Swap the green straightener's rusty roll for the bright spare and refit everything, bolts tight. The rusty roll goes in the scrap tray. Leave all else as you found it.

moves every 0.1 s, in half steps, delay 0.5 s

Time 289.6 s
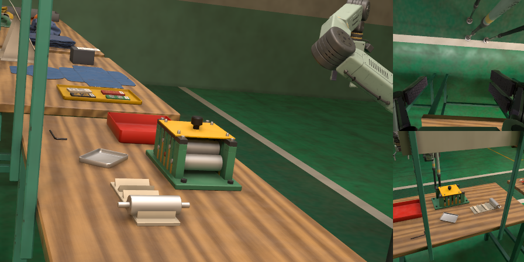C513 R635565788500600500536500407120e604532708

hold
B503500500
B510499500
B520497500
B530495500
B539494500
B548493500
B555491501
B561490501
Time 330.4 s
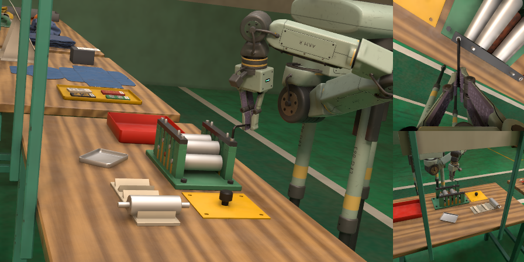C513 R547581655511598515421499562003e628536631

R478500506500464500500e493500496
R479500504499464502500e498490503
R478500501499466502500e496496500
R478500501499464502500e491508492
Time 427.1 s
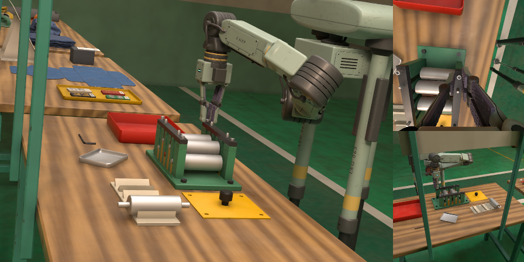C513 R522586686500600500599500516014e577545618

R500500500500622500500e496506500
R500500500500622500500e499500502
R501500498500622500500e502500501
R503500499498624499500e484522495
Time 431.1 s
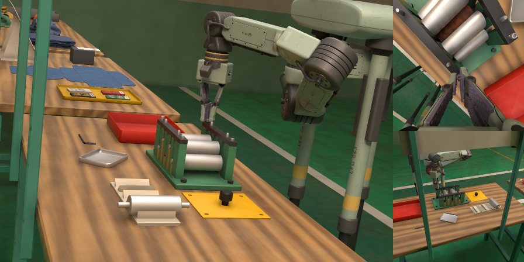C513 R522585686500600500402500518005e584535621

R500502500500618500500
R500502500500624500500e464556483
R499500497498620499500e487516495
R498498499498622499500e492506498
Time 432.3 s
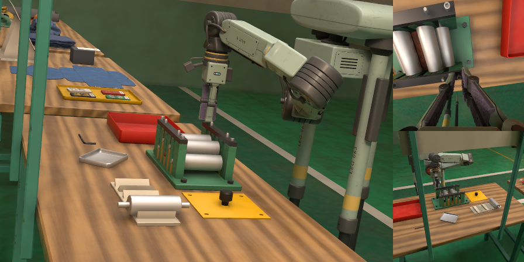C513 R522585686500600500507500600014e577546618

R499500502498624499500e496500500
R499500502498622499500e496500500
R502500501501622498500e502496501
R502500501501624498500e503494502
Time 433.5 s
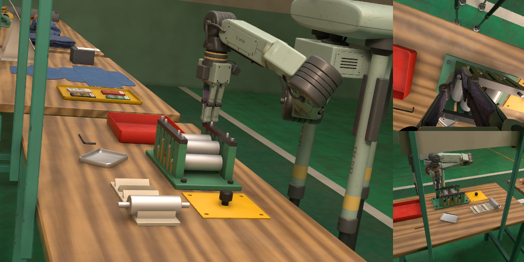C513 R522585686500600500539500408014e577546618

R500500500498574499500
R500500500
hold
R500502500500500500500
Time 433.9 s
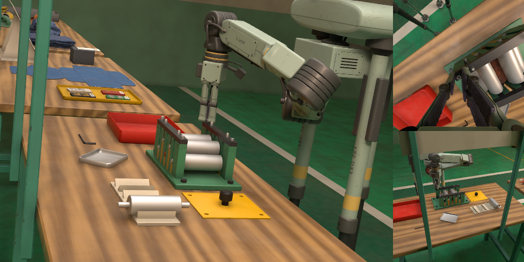C513 R522585686500600500452500412014e573551617

hold
R500500500500492500493
R500498500500450500500
R500500500500406500500e544438505
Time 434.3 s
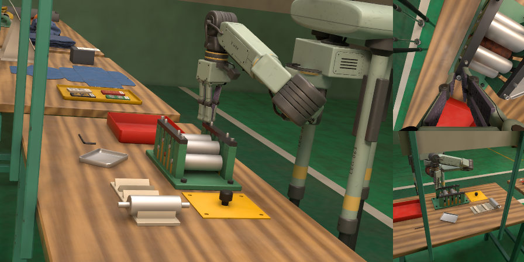C513 R522585686500600499426499432014e569557616

R500500500500386500500
R498500499500380500500e554422516
R498500499500380500500
R498500499499380502500e535450516
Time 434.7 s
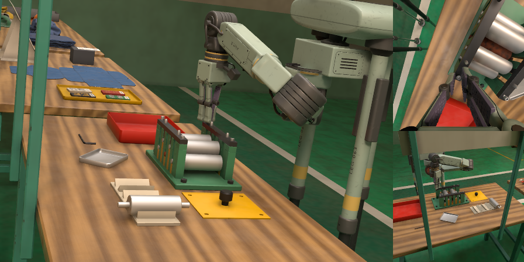C513 R522585686500600500437500423011e570555617

R499500497499380502500e520474510
R499500497500378500500e509486505
R499500497500380500500e503494502
R499500497500378500500e502498501
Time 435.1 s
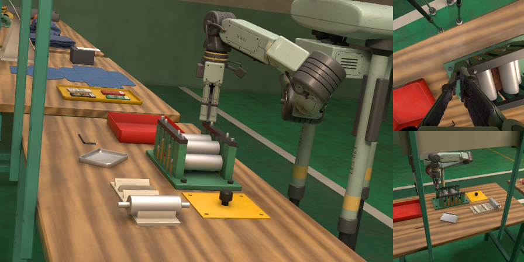C513 R522585687500600500516500401006e581539620

R499500497499380502500e500502500
R499500497499380502500e498504499
R501500498500382500500e497506498
R501500498500378500500e498504499
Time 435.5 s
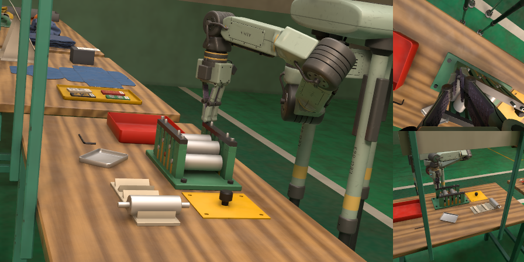C513 R522585686500600500586500449005e583535621

R501500498500380500500e500502500
R501500498500378500500e502498501
R501500498500380500500e502498501
R500500500500380500500e502498501
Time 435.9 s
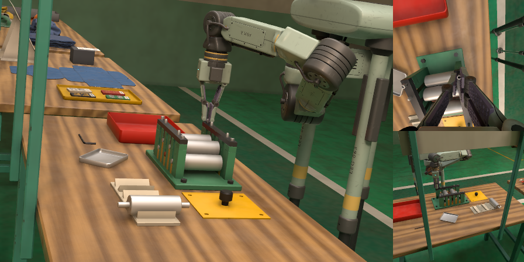C513 R522585686500600500594500534005e583535621

R500500500499380502500e500500500
R502500501499378502500e498502499
R502500501500380500500e497504498
R500500500500380500500e498504499
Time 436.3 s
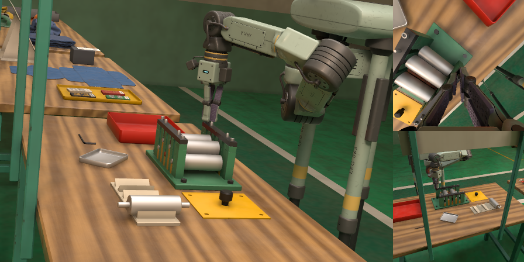C513 R522585686500600500535500594005e584535621

R500500500500378500500e500502500
R500500500500380500500e502498501
R499500502500382500500e505490503
R499500502499386502500e516470512
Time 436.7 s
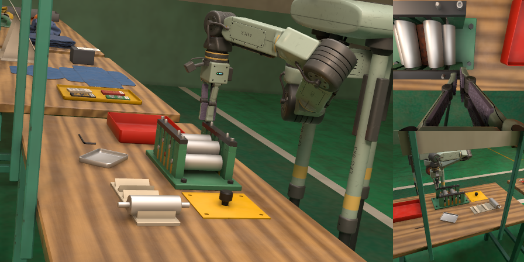C513 R522585686500600500451500587005e584536621

R500500500499414502500e513478510
R500500500500450500508e500500500
R498502499500480500500
hold
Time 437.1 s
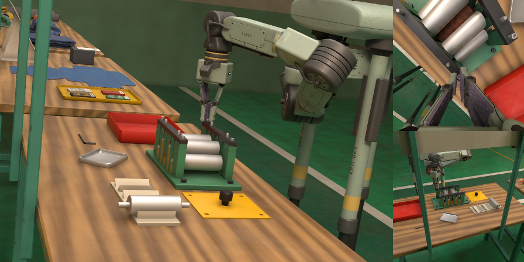C513 R522585686500600500402500518005e584535621

R500502500500498500500
hold
hold
hold
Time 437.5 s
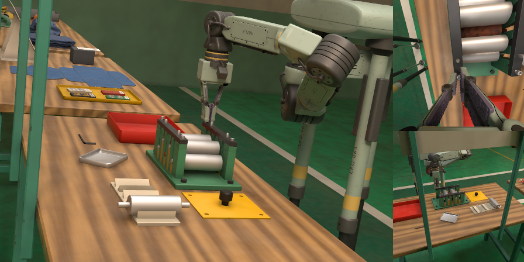C513 R522585686500600500403500475010e585533622

hold
R500492500500548500500e479534485
R501486498500594500500e460562476
R501484494500614500500e459564478
R502484489498612499500e483530490
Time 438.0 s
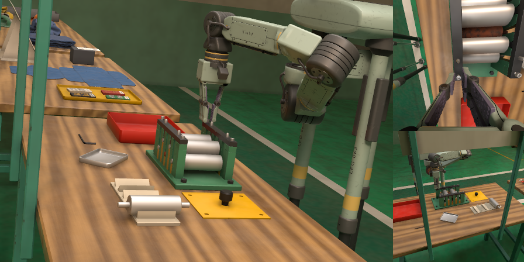C513 R522585686500600500403500474014e585533622

R504484481498612499500e515500498
R509486473498612499500e531502495
R511490462500614500500e540506496
R513494454501614498500e544514493
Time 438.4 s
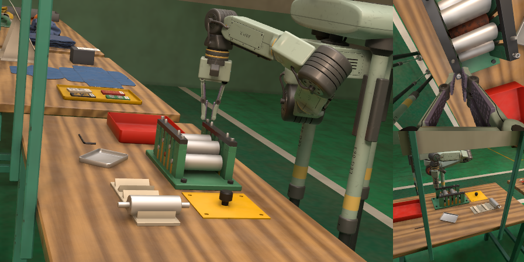C513 R522583686500600500404500527014e579543618

R515496448499614497500e540524491
R516498446500612500500e550520495
R516500446500606500500e557512499
R519500444500608500500e561506504
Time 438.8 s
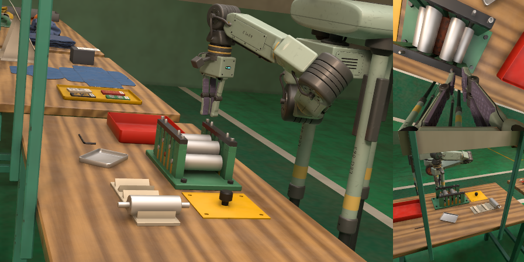C513 R524580680500600500454500589014e584544618

R519500444498608499500e559500507
R517500445498608499500e553498508
R517500445498610499500e549504508
R517500445500608500500e546506509
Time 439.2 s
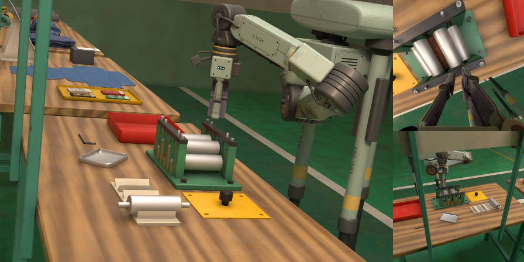C513 R527580669500600500533500595014e595548617

R516500446500610500500e549500511
R516502449500610500500e550480521
R515506455498610499500e555464528
R514508462498610499500e548462529
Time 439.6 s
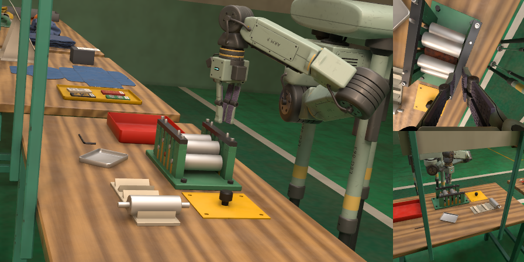C513 R531580657500600500590500544014e606549618

R511512469500614500500e533480519
R508518479500614500500e521500508
R505522487500614500500e506524494
R501522494500616500500e491550480
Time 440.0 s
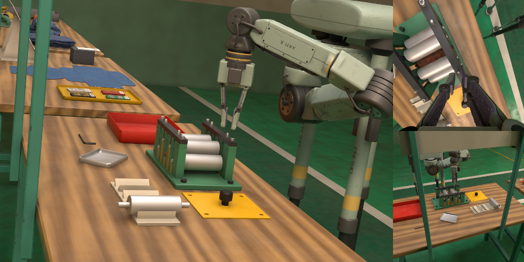C513 R535580646500600500594500467014e617546622

R501518498500588500500e486550480
R500510500499546502500
hold
hold
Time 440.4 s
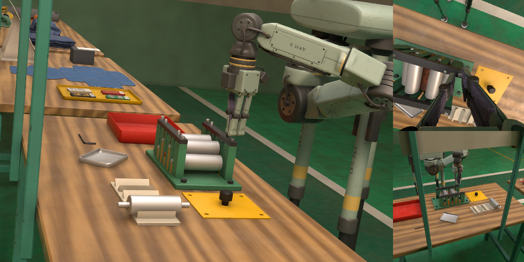C513 R536584641500600500538500408014e622546624

hold
R498500499500452500493
R500500500500404500500e516446524
R500500500500382500500
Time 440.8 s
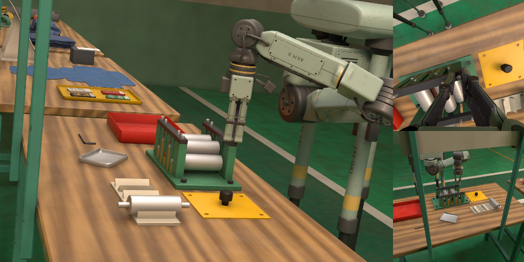C513 R537586641499600500499500400014e621553621

R498500499500382500500
R499500497500380500500
R501500498500382500500e508466518
R501500498500384500500e502494504
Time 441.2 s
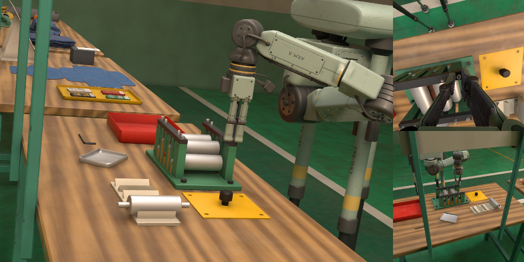C513 R536586641500600500532500405008e622547623

R501500498500382500500e501504498
R501500498500380500500e502496504
R501500498500382500500e502498501
R501500498500382500500e500508496
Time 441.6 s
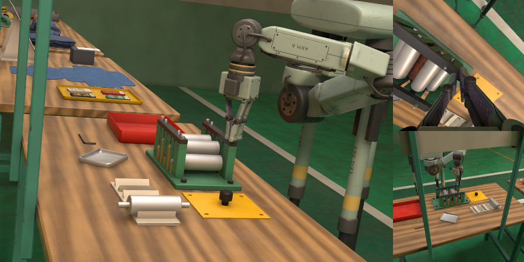C513 R536586641500600499593500462006e625536629

R501500498500382500500e500508496
R503500499500382500500e502496504
R503500499500378500500e502494504
R503500499500380500500e502502501
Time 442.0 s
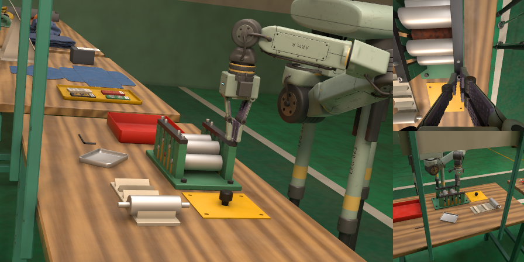C513 R536586641500600500589500546006e625536629

R502500501500382500500e502500501
R502500501500382500500e502500501
R502500501498380499500e500498500
R500500500498382499500e500506496
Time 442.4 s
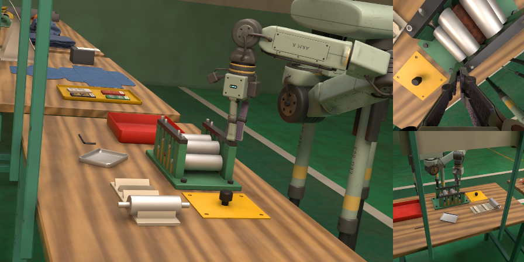C513 R536586641500600500522500597005e625536629

R500500500500382500500e500500500
R500500500499380502500e502494504
R500500500500382500500e502498501
R500500500500382500500e498506496
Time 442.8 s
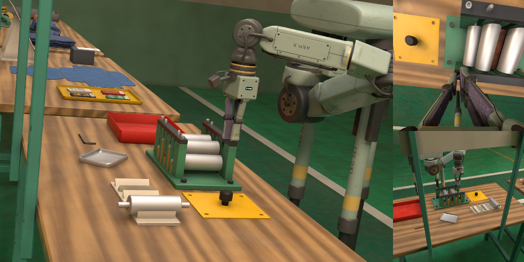C513 R537586641500600500440500580005e626537629

R500500500500382500500e498502499
R500500500500380500500e501496503
R498500499500386500500e498500499
R498500499500418500500e499502497
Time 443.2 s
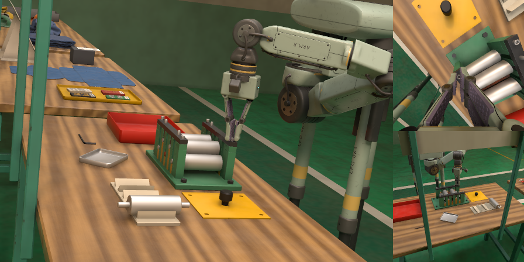C513 R537586641500600500400500507005e626536629

R498500499498460499508
R501500498498528499500
R501500498500588500500e489554472
R501502498500620500500e487558471
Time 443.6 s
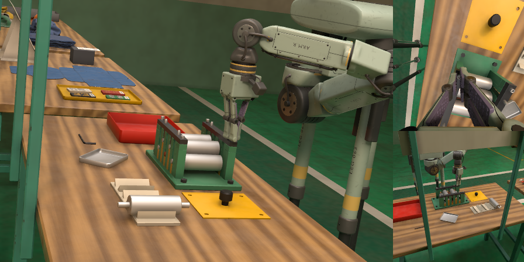C513 R537586641500600500429500430005e626537629

R498502499500622500500e491532483
R500500500500624500500e498506496
R500498500500620500500e502492504
R499500497500624500500e502492504
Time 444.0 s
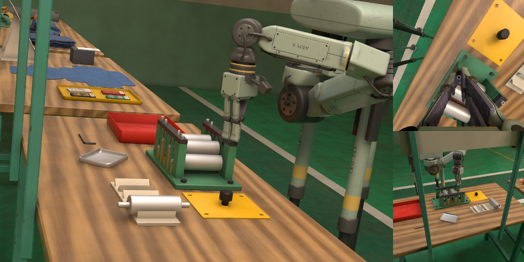C513 R537586641500600500421500439014e624541626

R498500499500624500500e498502499
R498500499500624500500e498502499
R500500500500622500500e500500500
R500500500498624499500e498500499
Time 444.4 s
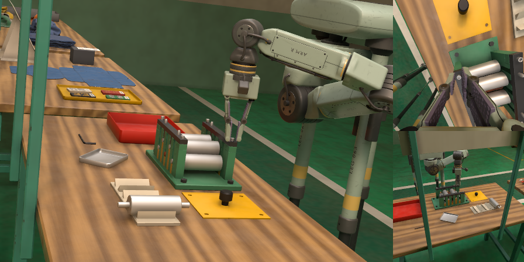C513 R537586641500600500403500522014e624545625

R500500500500624500500e498502499
R498500499500624500500e500500500
R498500499500622500500e502492504
R499500502500624500500e500498500
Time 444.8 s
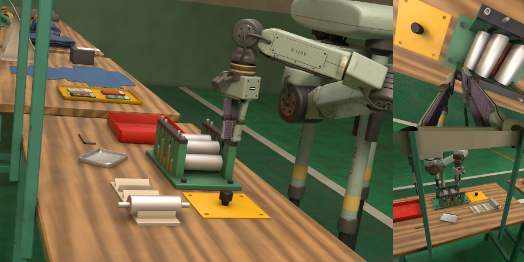C513 R537586641500600500456500590014e623545625

R499500502500622500500e500500500
R499500502500620500500e502498501
R500500500498620499500e498502499
R500500500498622499500e498506496
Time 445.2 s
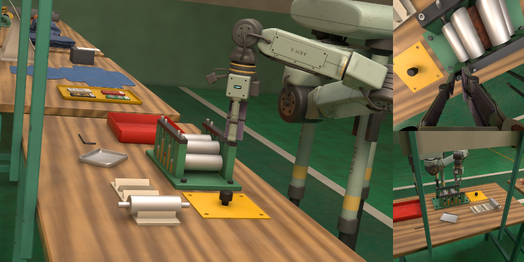C513 R536586641500600500543500590014e623544625

R500500500501622498500e498500499
R501500503501622498500e500498500
R501500503500624500500e499506497
R500500500500622500500e500502500
